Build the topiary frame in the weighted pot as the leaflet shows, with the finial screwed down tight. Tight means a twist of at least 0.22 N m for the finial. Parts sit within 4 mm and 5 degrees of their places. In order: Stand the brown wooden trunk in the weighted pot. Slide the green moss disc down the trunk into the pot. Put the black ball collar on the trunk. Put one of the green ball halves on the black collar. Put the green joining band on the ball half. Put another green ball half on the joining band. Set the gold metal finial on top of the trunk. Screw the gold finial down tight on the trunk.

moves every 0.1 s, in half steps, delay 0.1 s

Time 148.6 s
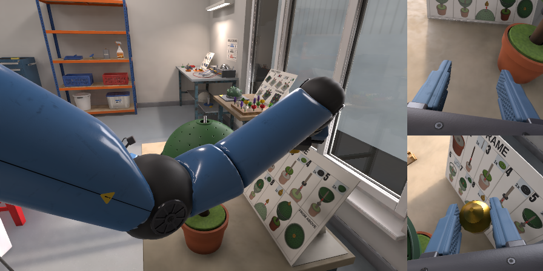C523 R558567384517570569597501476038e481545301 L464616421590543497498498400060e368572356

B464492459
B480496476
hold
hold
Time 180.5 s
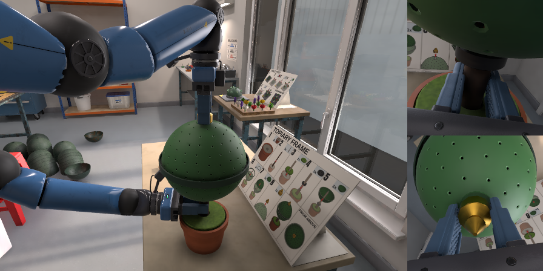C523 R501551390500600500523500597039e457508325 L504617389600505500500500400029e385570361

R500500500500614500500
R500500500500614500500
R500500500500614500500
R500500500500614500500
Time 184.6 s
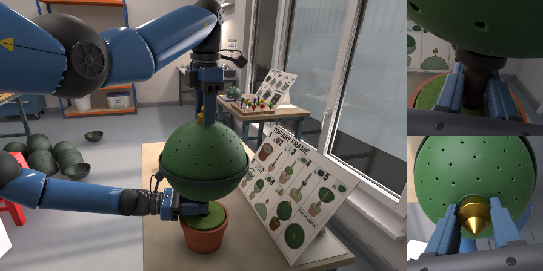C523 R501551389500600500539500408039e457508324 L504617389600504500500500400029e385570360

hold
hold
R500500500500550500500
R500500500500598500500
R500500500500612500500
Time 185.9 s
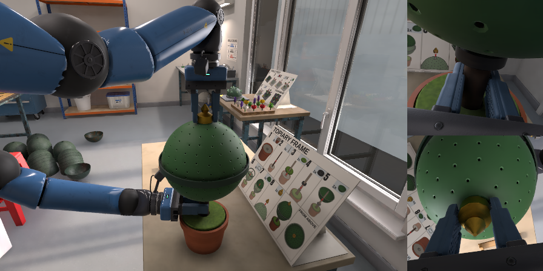C523 R501551390500600500400500504039e457508325 L504617389600504500500500400029e385570361

R500500500500614500500
R500500500500616500500
R500500500500614500500
R499500498500614500500
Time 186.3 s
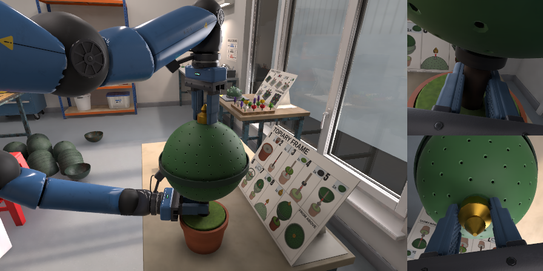C523 R501551390500600500439500580039e457508325 L504617389600505500500500400029e385570361

R499500498500614500500
R500500500500616500500
R500500500500614500500
R498500501500614500500
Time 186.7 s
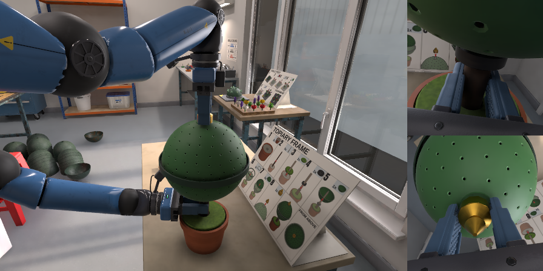C523 R501551389500600500523500597039e457508325 L504617389600505500500500400029e385570360

R500500500502614499500
R500500500502614499500
R500500500500616500500
R500500500500616500500
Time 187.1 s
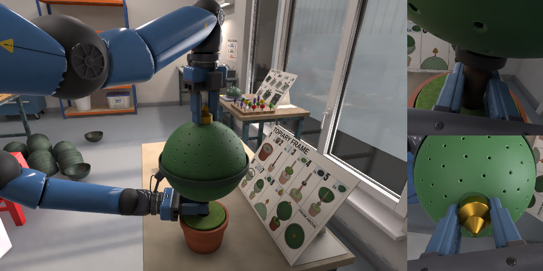C523 R501551389500600500589500545038e457508324 L504617389600504500500500400030e385570361

R498500501500608500500
R500500500500566500500
R500500500500522500500
hold
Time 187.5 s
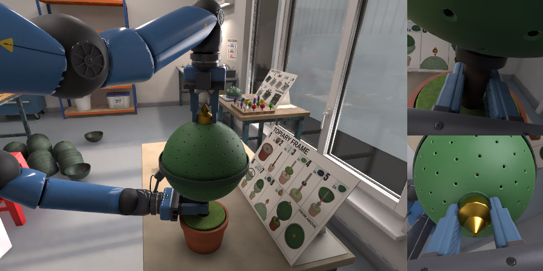C523 R501551389500600500599500486038e457508324 L503617389600505499499500400030e385570361

hold
R500500500500502500538 L500500500500498500531
hold
hold
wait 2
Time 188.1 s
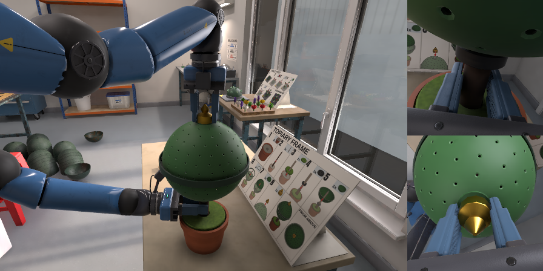C523 R501551389500600500599500485045e457508324 L503617389600505500500500400040e385570361

R500498500500502500500
L500498500
hold
hold
hold
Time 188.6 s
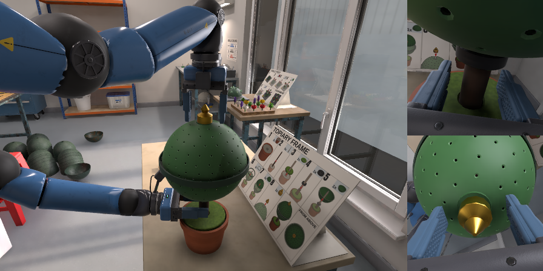C523 R501551390500600500599500484076e457508324 L504617389600505500500500400060e384570360

R500494500 L481500500
R498490501 L460498500
R499482504503500497500 L442496503
R499472511511500494500 L434492510499500498500
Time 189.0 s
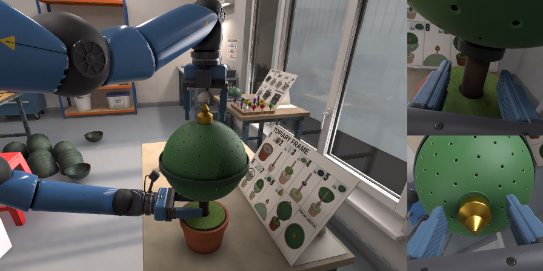C523 R501550390500600500599500484076e457507325 L498617390600505500500500400060e380571359

R502458527524500490500 L431484522498502494500
R506444540533502483500 L431476534500502492500
R504434532535502478500 L429478548
R499430517535500477500 L427482554
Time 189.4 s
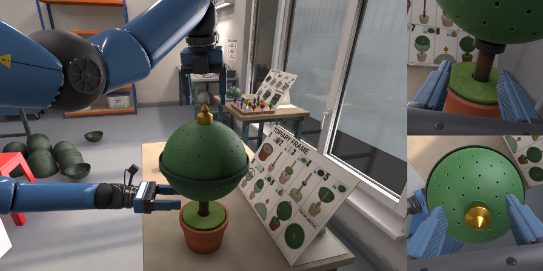C523 R502539396510597520598493483076e455512324 L482613396600501499499499400060e369572354

R492422507536500474500 L426484557501500502500
R484418501536500474500 L424486553501498504500
R478430496530500476500 L435490546501498504500
R477446495523500480500 L450492535501498504500
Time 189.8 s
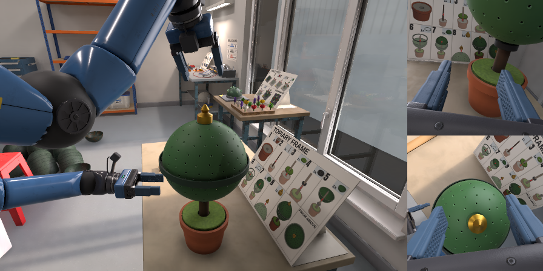C523 R499522397528585545596479479076e451523321 L465610408600503500500500400060e365573350

R487472498513500488500 L472494519
hold
hold
R502500499 L503500501
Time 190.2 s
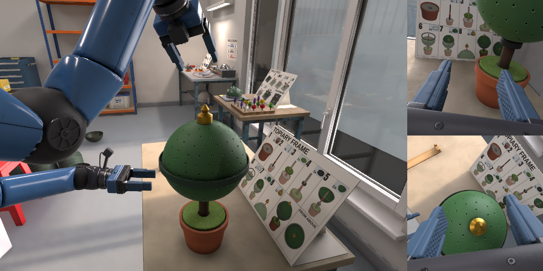C523 R497517397535578551594474477076e448528319 L460609411600505500500500400060e364573349

hold
hold
hold
hold
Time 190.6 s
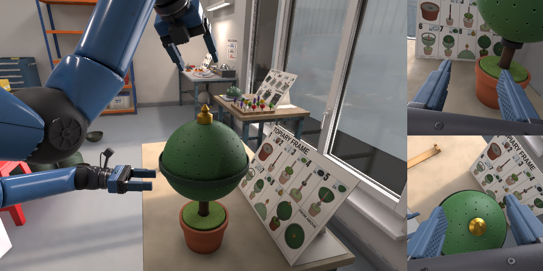C523 R497516397535579551594474477076e448528319 L461609411600505501501500400060e364573349

L500500500
hold
hold
hold
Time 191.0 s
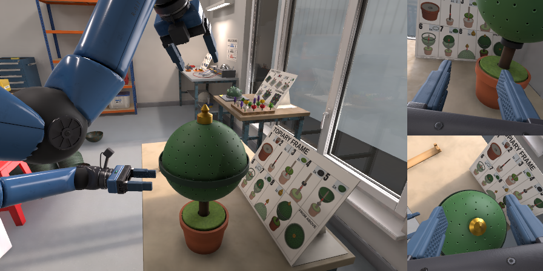C523 R497517397535579551594474477076e448528319 L461609411600505501501500400060e364573349

hold
hold
hold
hold
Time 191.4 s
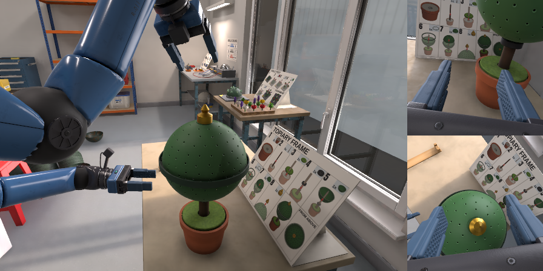C523 R497517397535579551594474477076e448528319 L460609411600505501501500400060e364573349

done
